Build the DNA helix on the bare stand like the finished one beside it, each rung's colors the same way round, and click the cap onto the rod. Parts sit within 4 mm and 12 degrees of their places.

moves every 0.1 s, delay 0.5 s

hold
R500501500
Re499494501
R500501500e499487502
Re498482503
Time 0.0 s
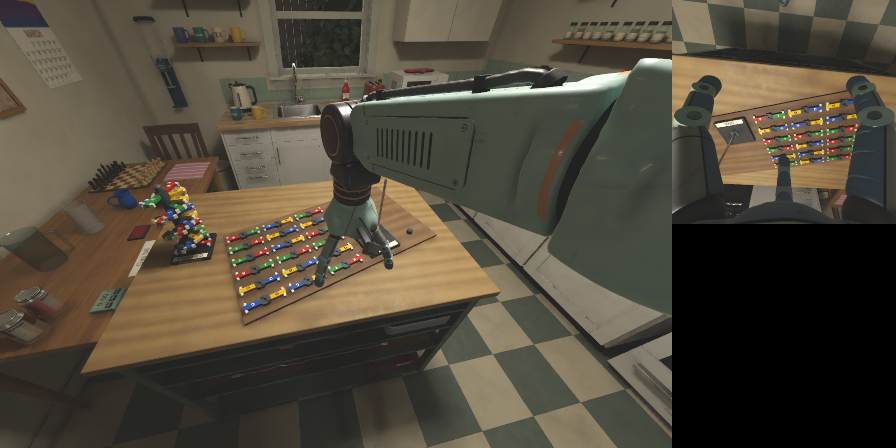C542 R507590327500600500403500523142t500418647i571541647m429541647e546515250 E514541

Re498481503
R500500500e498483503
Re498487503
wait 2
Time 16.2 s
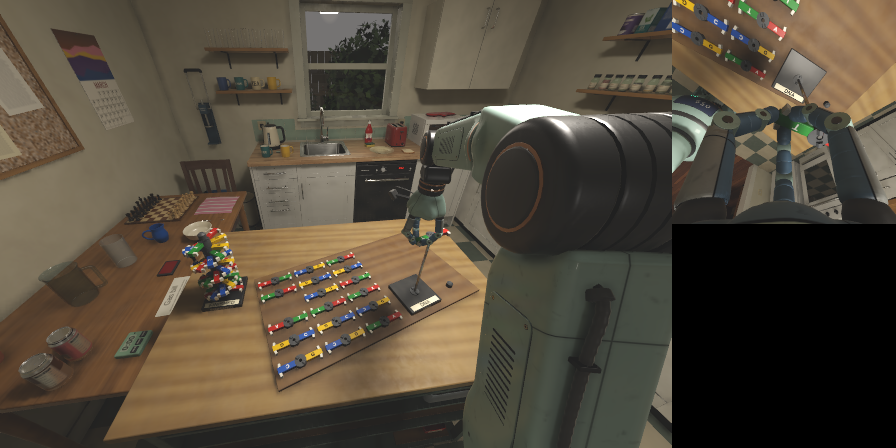C535 R557599375500600500590500543013t500485644i513507644m487507644e547518290 E475535

R500505500
R500512500
R500529500
R500544501
R500554501
R500557501
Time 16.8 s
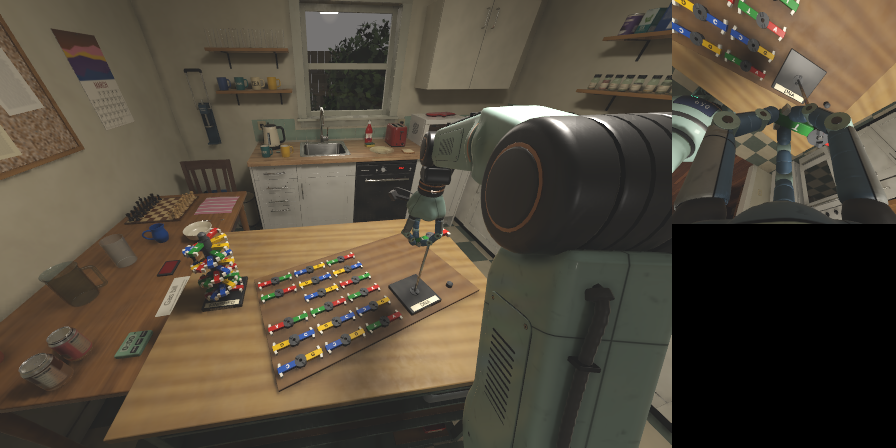C535 R557600375500600500590500543013t500485644i513507644m487507644e547518290 E475535

R500558500
R500558500
R500558500t500515492m529489479
R500555501
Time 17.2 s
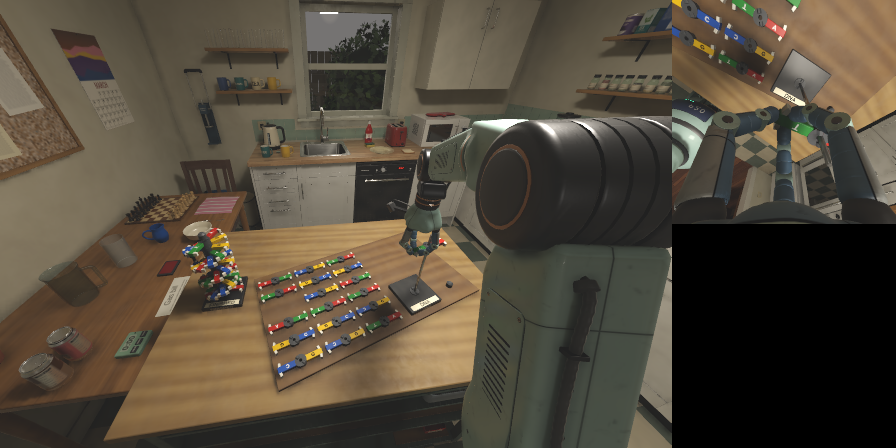C535 R557614375500600500590500543013t500485644i512507644m487507644e547521295 E475535

R500543501
R500531500
R500518500
R500508500t500511494i478490485m522490485
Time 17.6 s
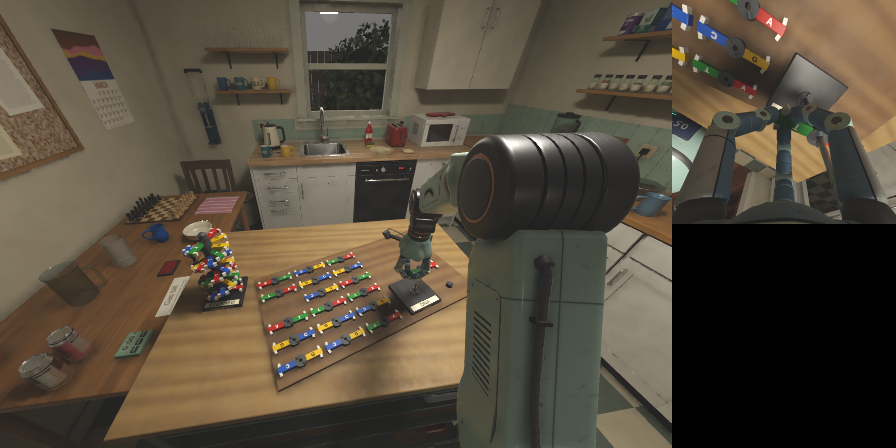C535 R557639375500600500590500543013t500485644i512507644m487507644e548527306 E475535

R500503500t500504498i492497496m509497496
R500502500t500499500i501500500m499500500
R500499500t500497500i502502500m498502500
R500497500t500496500i503502500m497502500
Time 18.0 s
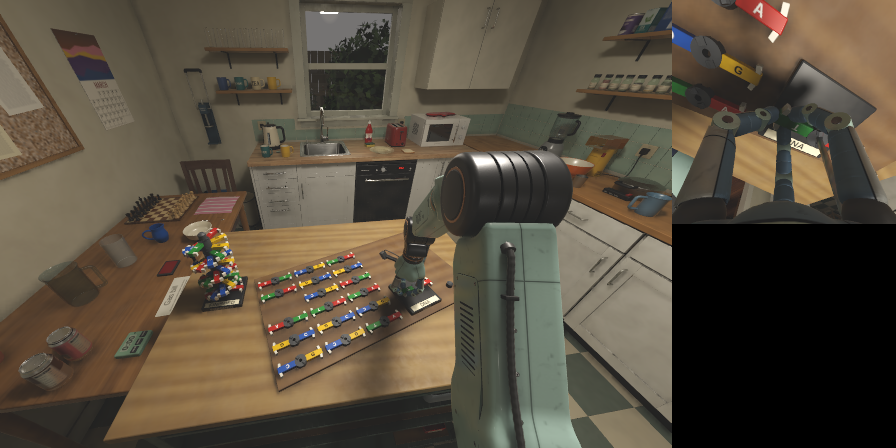C535 R557656375500600500590500543013t500485644i512507644m487507644e549532314 E475535

hold
Rt500499500i502501500
Rt500498501i503502501m498502501
Rt500497501i504502501m497502501
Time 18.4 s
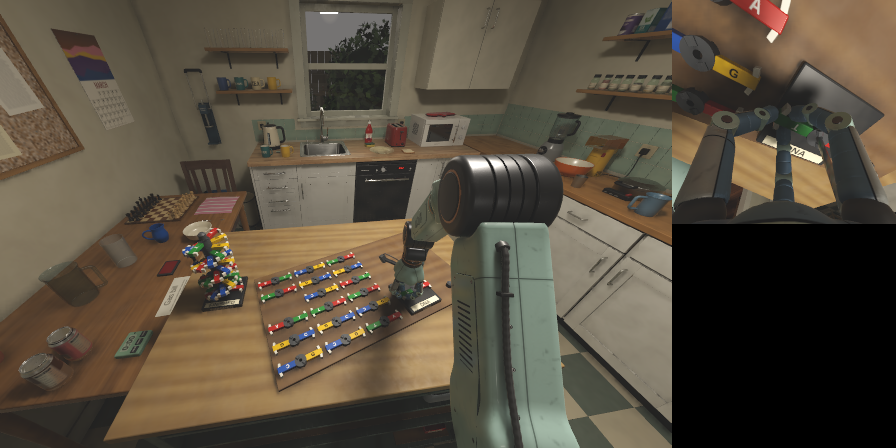C535 R557658375500600500590500543017t500483645i514508645m485508645e549533314 E475535

R500499500t500496501i504502501m496502501
R500494500t500497501m497502501
R499489499t500498501i502501501
R495485498
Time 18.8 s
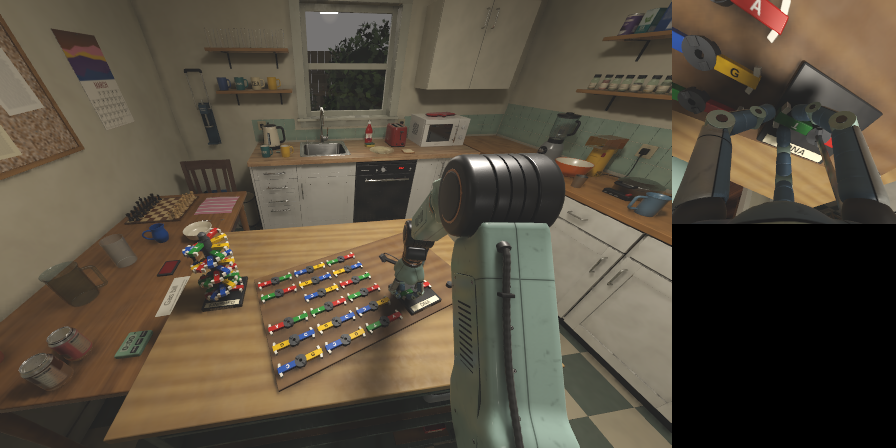C535 R557657375500600500590500543023t500480645i517510645m483509645e549532314 E475535

R488483496
R467489488t500499500
R445496482
R435500481
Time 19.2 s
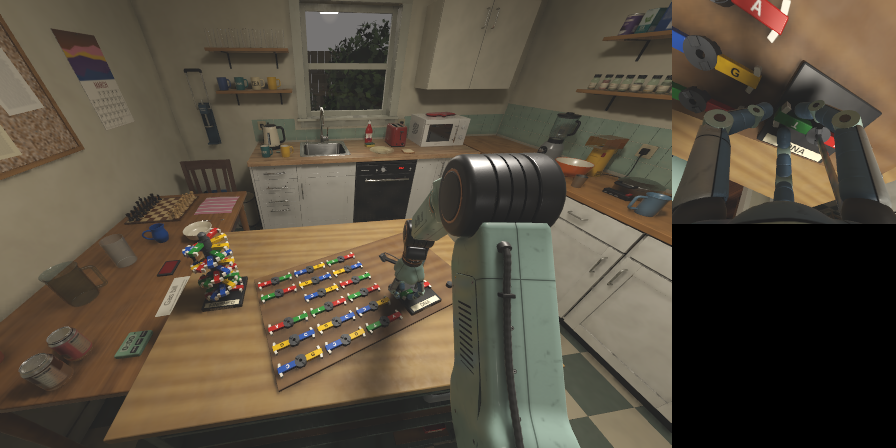C535 R557655375500600500590500543031t500476646i520512646m479512646e549531312 E475535

R435501482
R436500483
R437500484
R436500484
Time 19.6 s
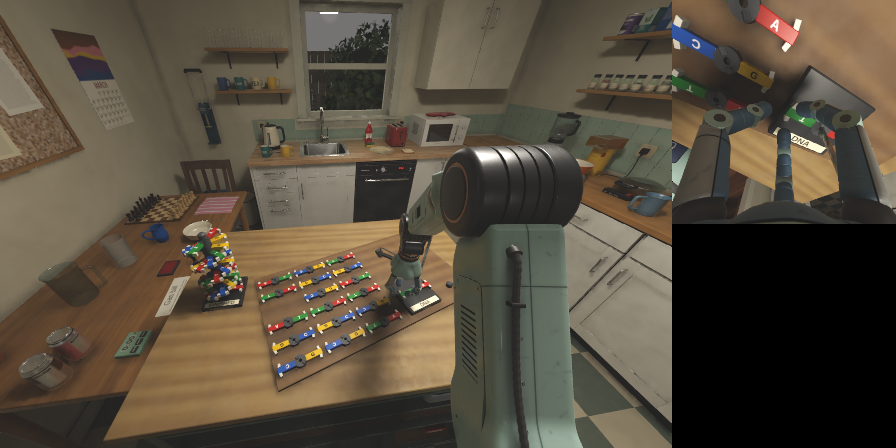C535 R547650372500600500590500543033t500475646i521512646m479512646e542527307 E475535

R435501484
R435501484
R436500484
R436500484
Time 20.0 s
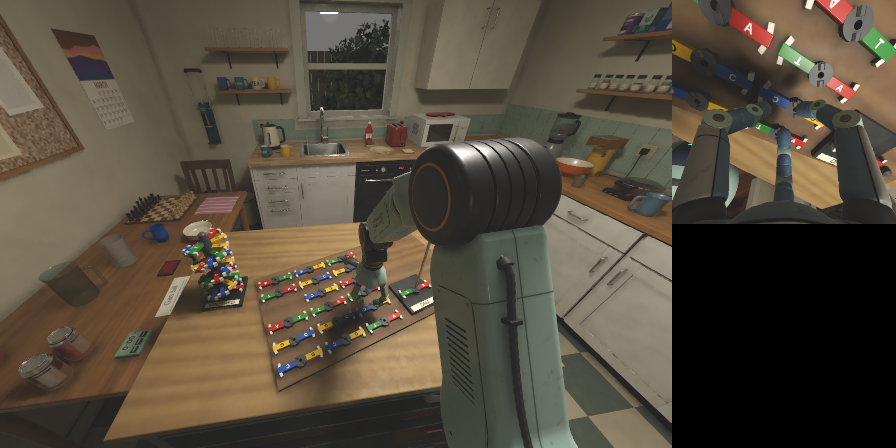C535 R519650364501600500590499543033t500475646i521512646m479512646e532526302 E475535

R437500484
R436500484
R439501485
R453505488
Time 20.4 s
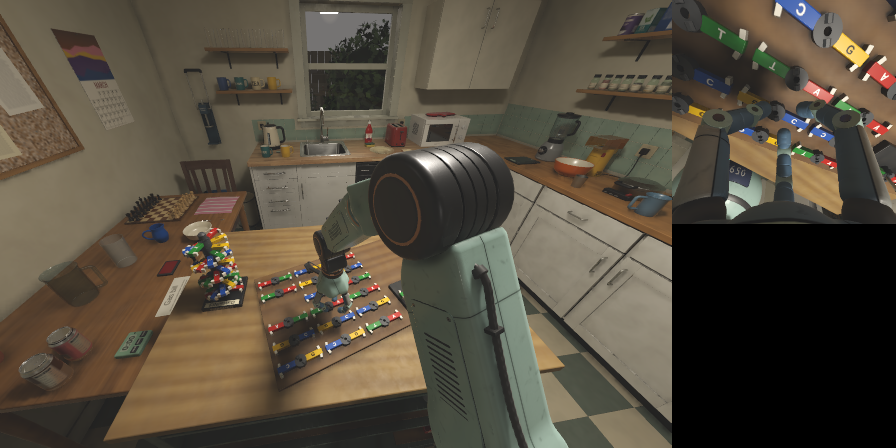C535 R491650356501600500590499543033t500475646i521512646m479512646e521528300 E475535

R466509491
R482513496
R494515499
R500510500
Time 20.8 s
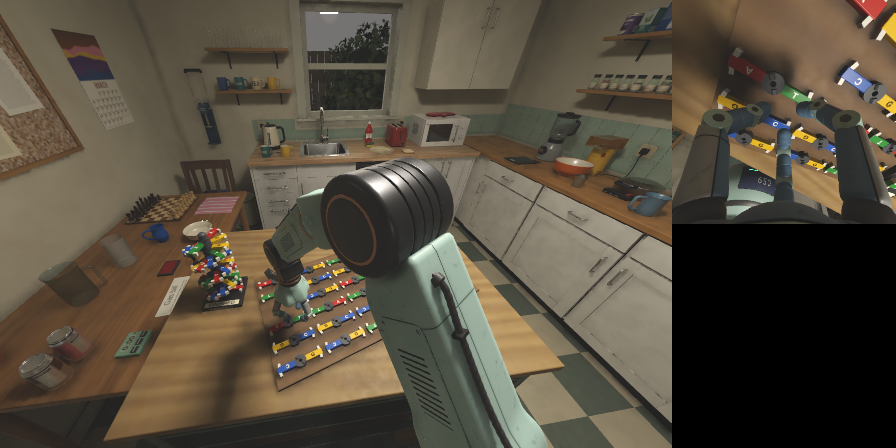C535 R464650349501600500590499543033t500475646i521512646m479512646e508533300 E475535

hold
hold
R500500500
hold
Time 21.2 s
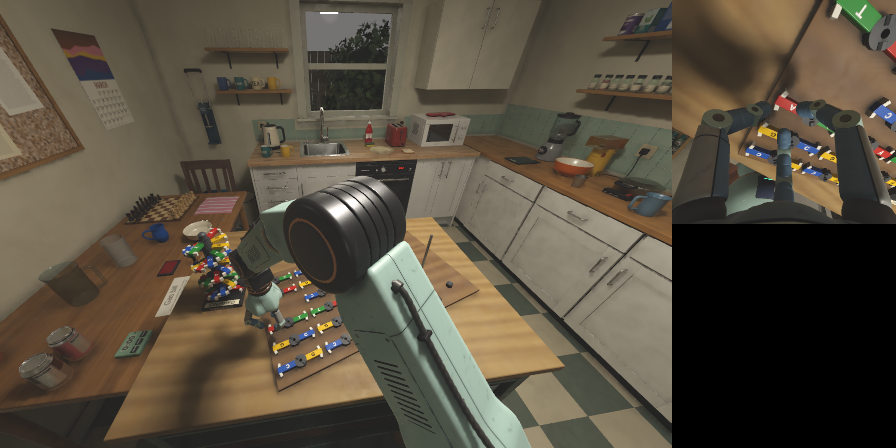C535 R452655346501600500590499543033t500475646i521512646m479512646e502537301 E475535

R499502500
R499505501
R499510501
R499514500t500505500i495497500m504497500
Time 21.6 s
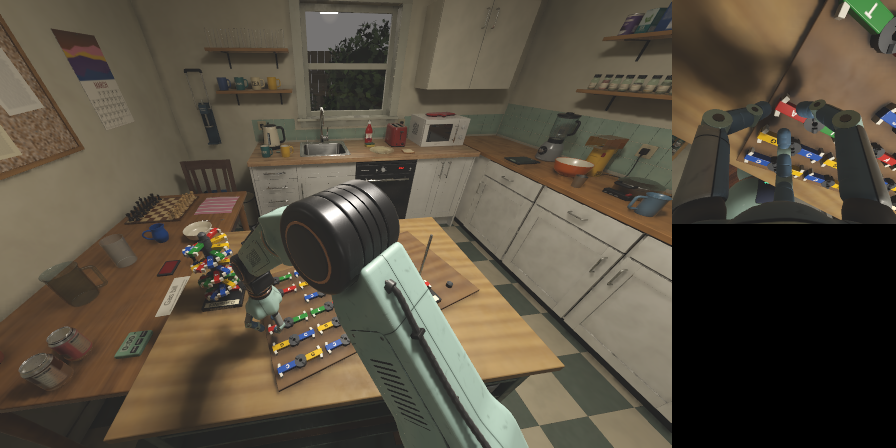C535 R452657346500600500590500543033t500475646i521512646m479512646e502538301 E475535

R500512500t500504499i498498499m502499499
R500507500t500510496i487493494m512493494
R500503500t500504500i496498500m503498500
Ri499500502
Rt500499500i499499500m501500500
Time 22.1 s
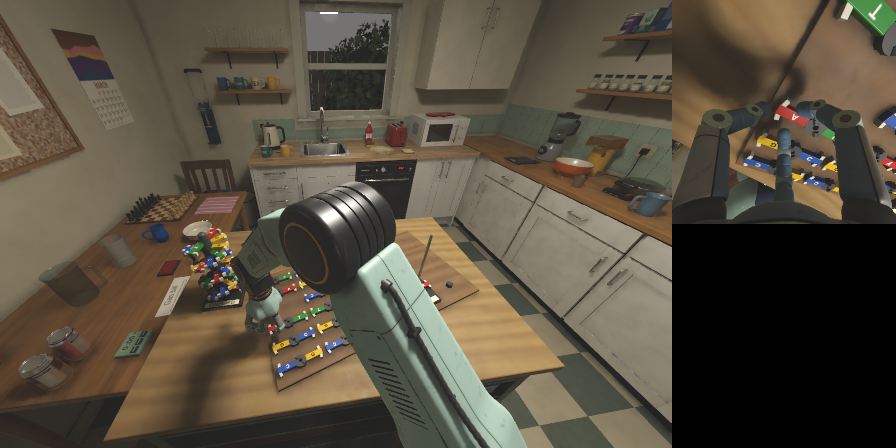C535 R451660346500600500590500543033t500475646i521512646m479512646e500540303 E475535

Rt500509495i486492491m514493492
R500496500t500518489i476486482m524487483
R500489500t500519489i475486481m525486482
R501475500i476487483m524487483
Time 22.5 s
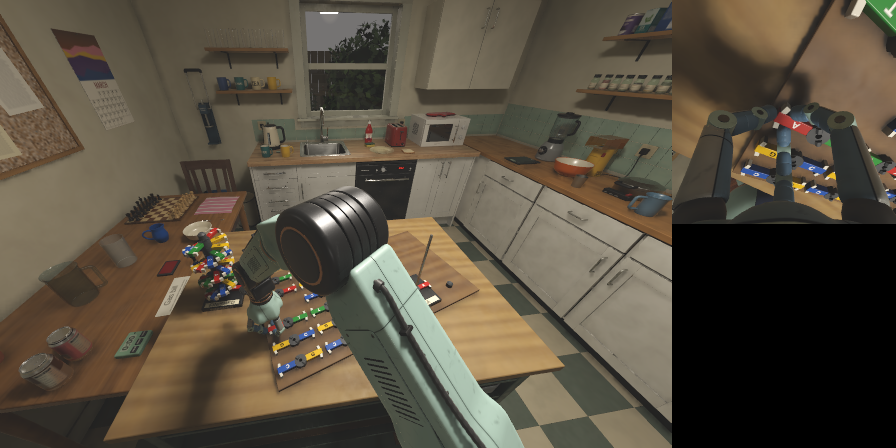C535 R451662346500600500590500543019t500482645i515508645m484508645e500541303 E475535

R504460501500499500500
R513449505500497500500
R524444509500496500500
R536444514500495499500
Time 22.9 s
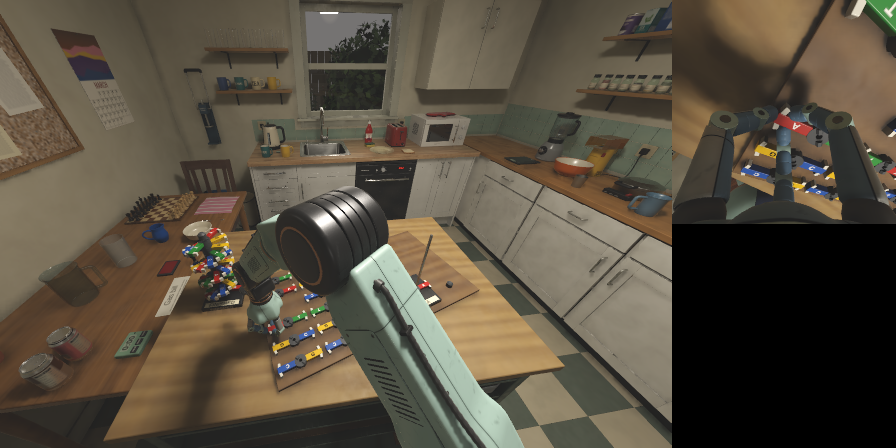C535 R451661346500600500590500543014t500484644i513507644m487507643e500539302 E475535

R544447518500493499500
R548448520500492499500
R550449520499492499500
R549450519499492499500
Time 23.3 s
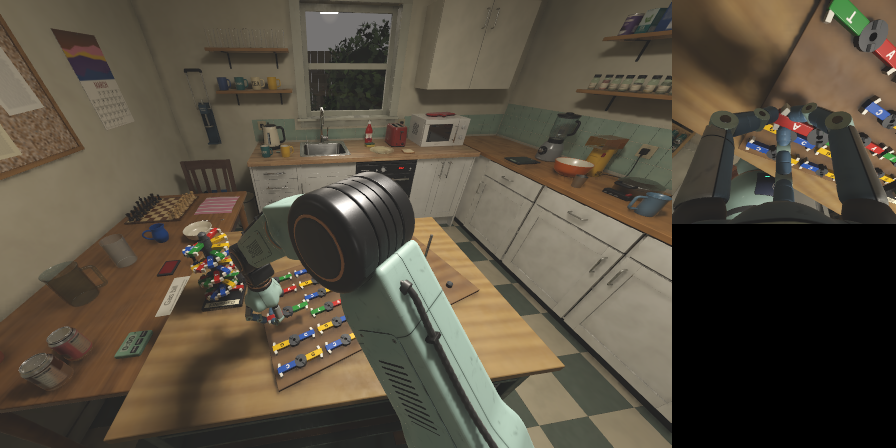C535 R455643347500600500589500546014t500485643i513506644m487507643e510530296 E475535

R549450520500492499500
R551453521500492499500
R552459522500492499500
R555472523500492499500
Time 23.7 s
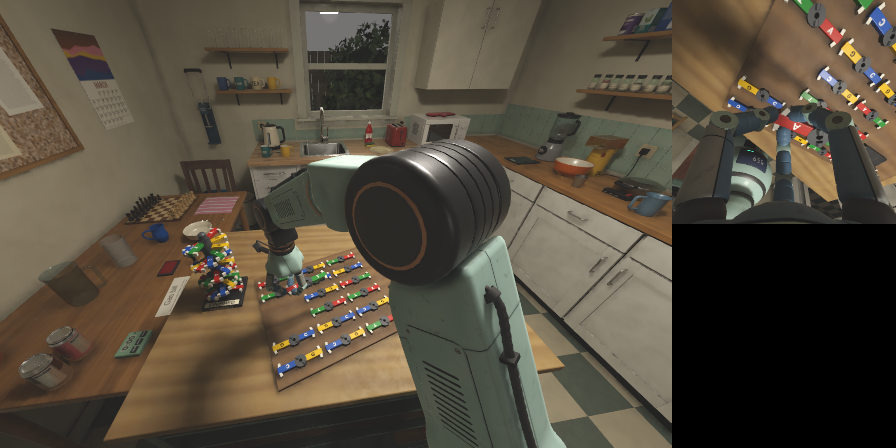C535 R473620355500600500584500555014t500485643i513506644m487507643e524522290 E475535

R556485523500491499500
R556494523500491499500
R557499520500491499500i476489484
R559501513500490499500
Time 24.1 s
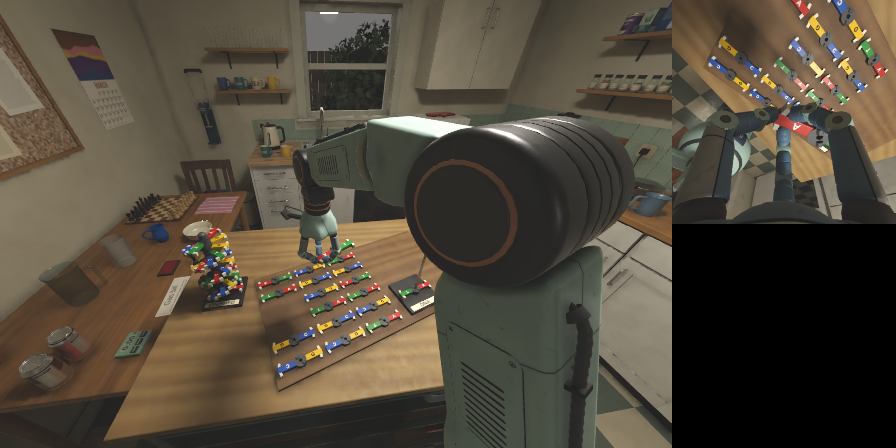C535 R495599364499600500576500564014t500485643i513506644m487507643e533518286 E475535

R559500503500490499500
R558500493500491499500
R558500487500491499500
R554500486500492499500
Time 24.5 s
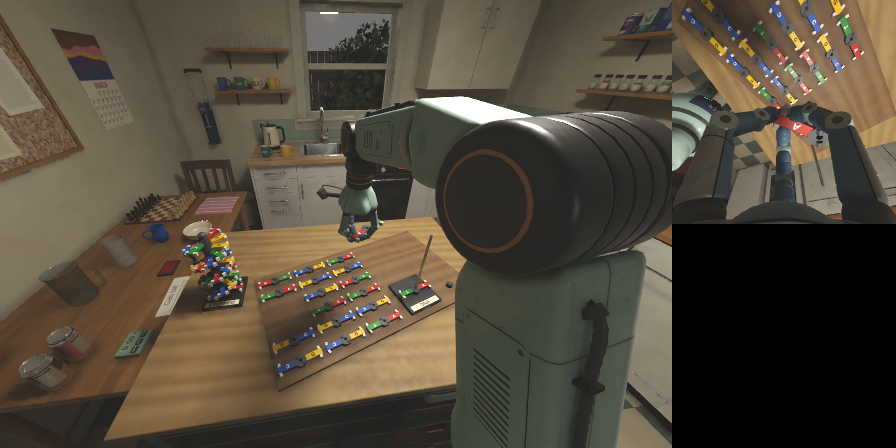C535 R519593374499600500567501574014t500485643i513506644m487507643e539519289 E475535

R547500488500493499500
R531500492500495499500
R516500495500497499500
hold
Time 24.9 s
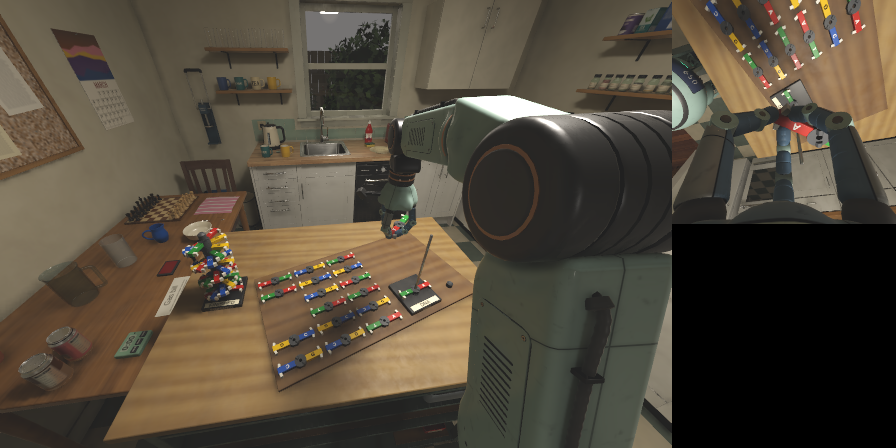C535 R545593374499600500556501583014t500485643i513507644m487507643e544517287 E475535

R501500500
hold
hold
R500501500
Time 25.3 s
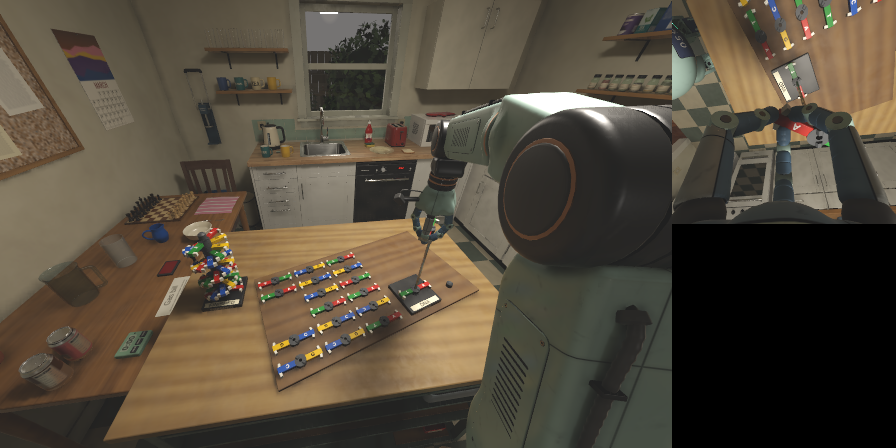C535 R562593370499600500548500588014t500485643i513507644m487507643e547516284 E475535

R501502500
R501505500
R500508500
R500511500
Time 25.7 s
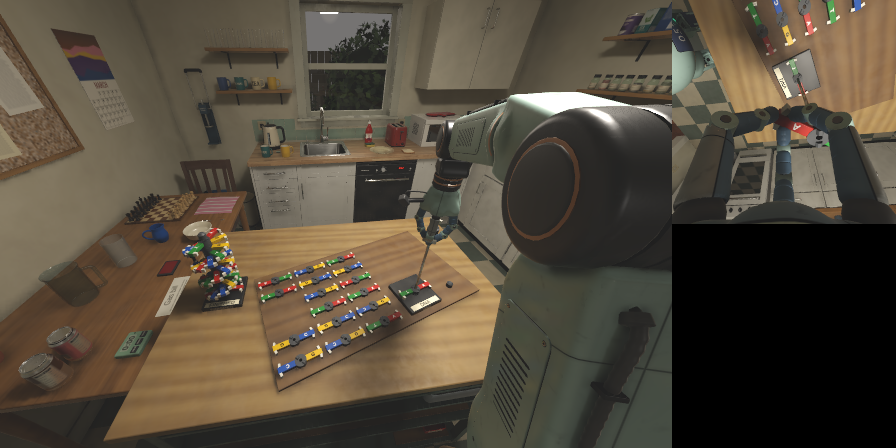C535 R563593370500600500548500588014t500485643i513507644m487507643e547516284 E475535

R500513500
R500510500500499500500
R500506500
hold
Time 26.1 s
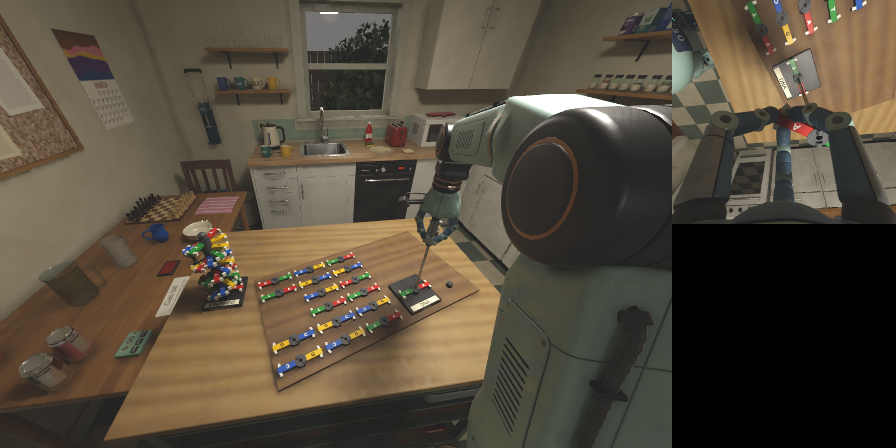C535 R563595370500600500548500588014t500485643i513507644m487507643e547516285 E475535

hold
hold
R500504500
R500512500
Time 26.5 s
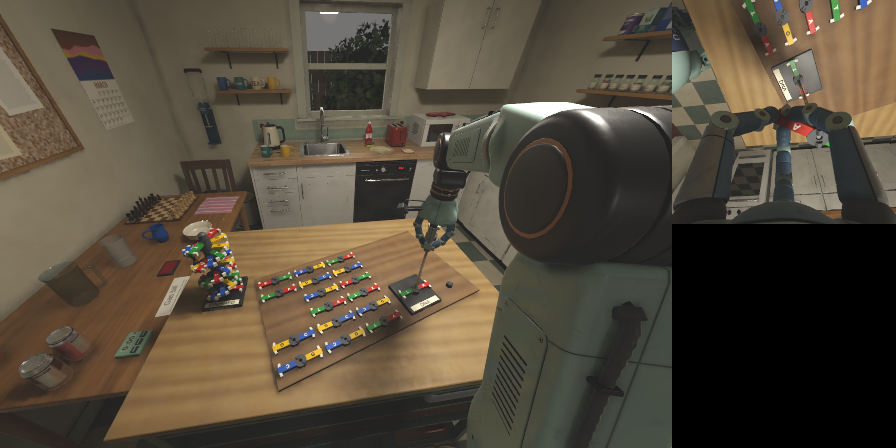C535 R563599370500600500547500588014t500485643i513507644m487507643e547517286 E475535

R500527501
R500541501
R500551501
R500555500
R500556500t500517491m525489483
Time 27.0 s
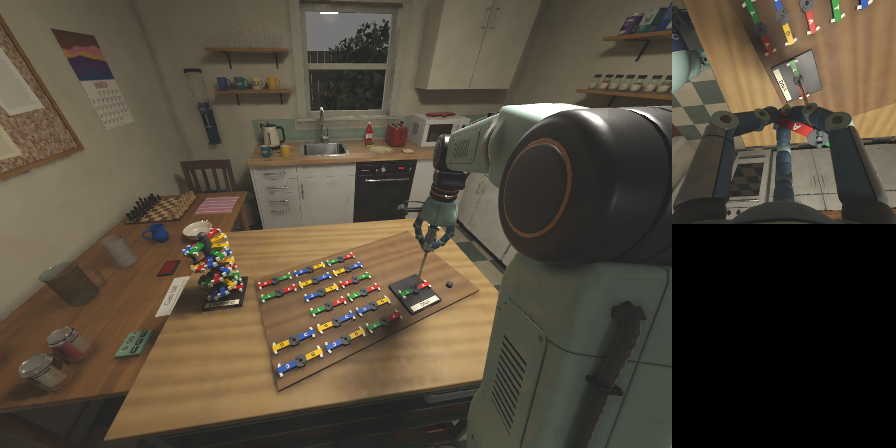C535 R563601370500600500547500588014t500485643i513507644m487507643e547517286 E475535

R500556501
R500555501
R500551501
R500540501
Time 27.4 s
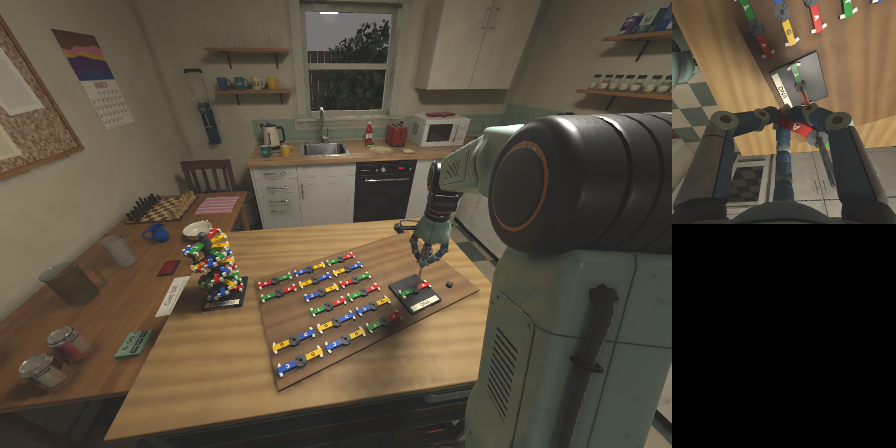C535 R563619370500600500547500588014t500485643i512507643m487507643e548520293 E475535

R500529500
R500516500
R500507500t500513493i481491489m519491488
R500503500t500504498i493497497m507497497
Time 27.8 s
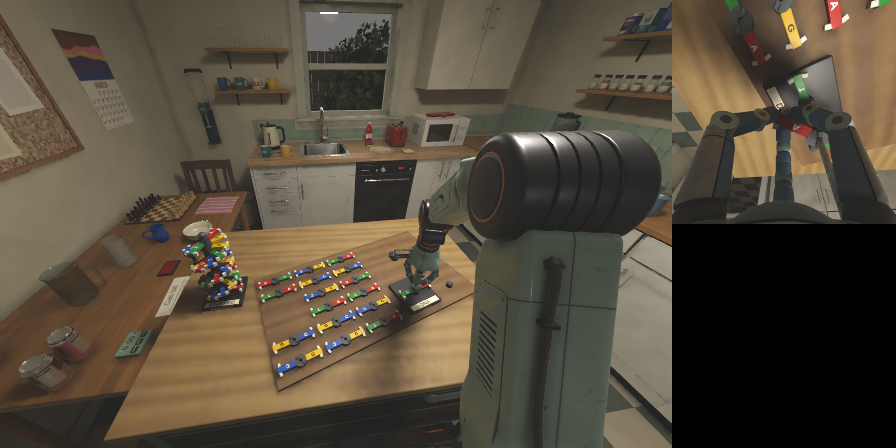C535 R563643370500600500547500588014t500485644i513507644m487507643e550526305 E475535

Rt500499500i501500500m499500500
R501499500t500497500i502501500m498501500
R501498500i502501500m498501500
R500498500
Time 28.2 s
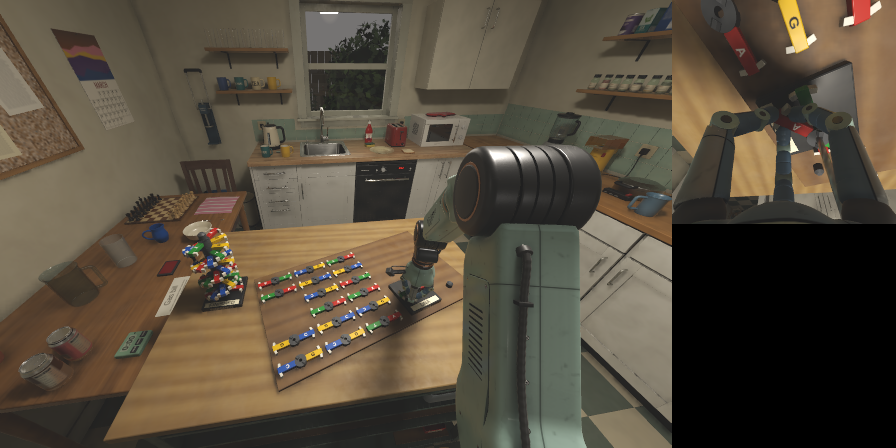C535 R563654370500600500547500588014t500485644i513507644m487507643e551529309 E475535

hold
hold
hold
R500495500
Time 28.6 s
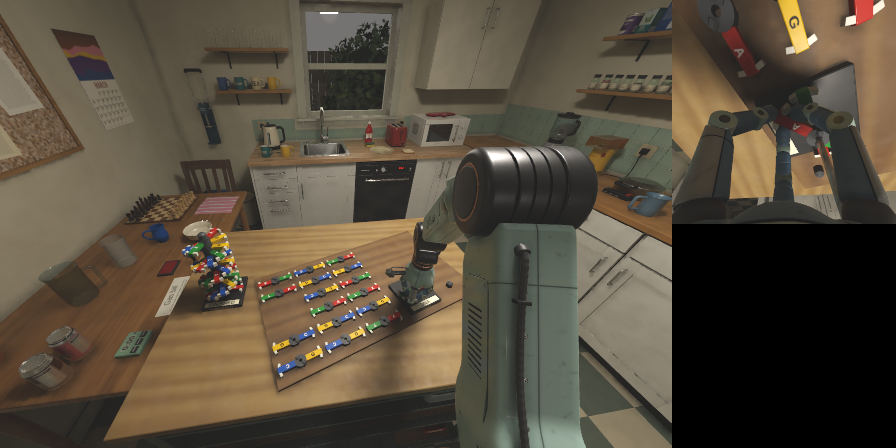C535 R563654370500600500547500588019t500482644i515508644m484508644e551529309 E475535

R500490500
R499485499t500499500i502501500m499501500
R495483497500497500500t500496501i504503501m497502501
R483488493500488500500t500495502i505503502m496503502
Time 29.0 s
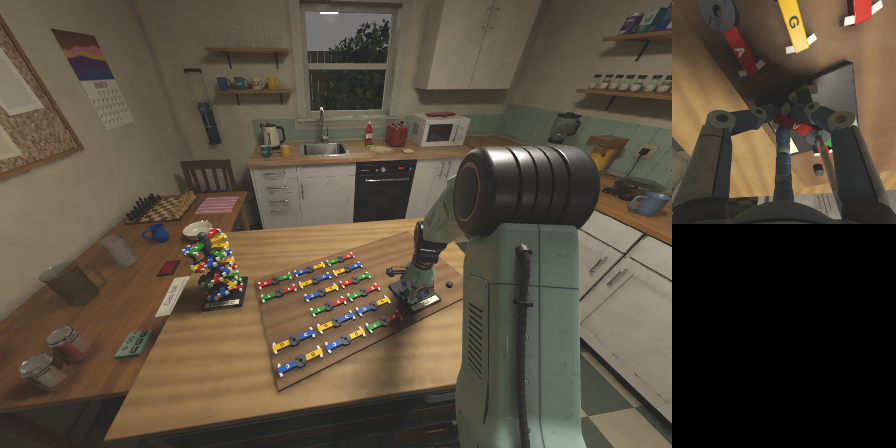C535 R563654370500600500547500588020t500482644i515508644m484508644e551529309 E475535

R470495491500478500500i504503502m496503502
R462499501499466500500t500497501
R458500512499457500500t500498501
R457501520499452500500i501501500
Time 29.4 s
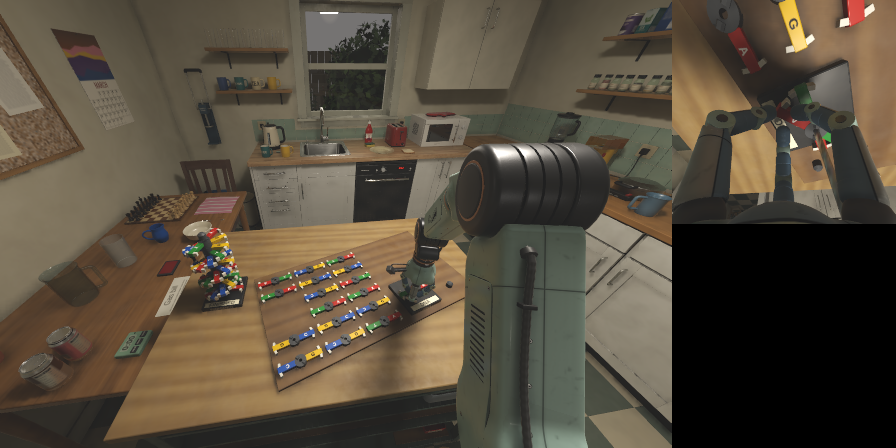C535 R563649369500600500547500588022t500481644i516509644m483509644e550526305 E475535

R458500523500451500500
R463500525500452501500
R468500529500451501500
R479500536500452500500
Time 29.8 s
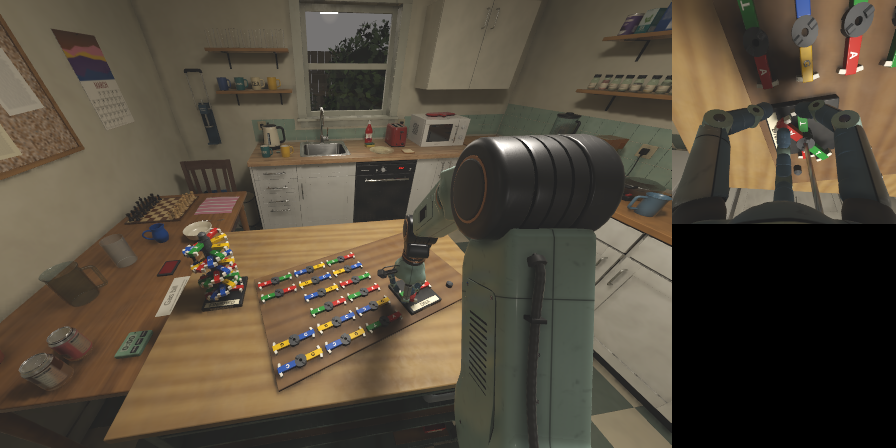C535 R550647369501600500509500600032t500476646i521512646m479512646e544526304 E475535

R487500543500451500500
R492500546500451500500
R493500547500451500500
R494500546500453500500
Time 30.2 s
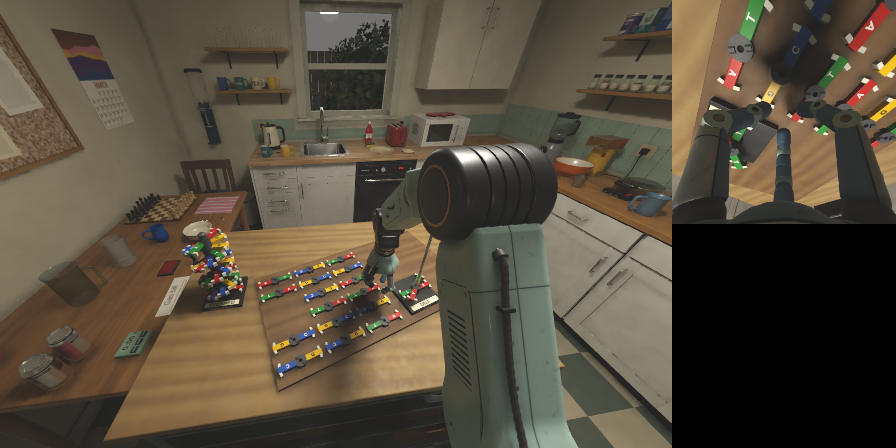C535 R533647378501600500441500580033t500475646i521513646m479512646e538531311 E475535

R494503543500456500500
R496512533501466500500
R497521522501476500500
R499521511501488501500
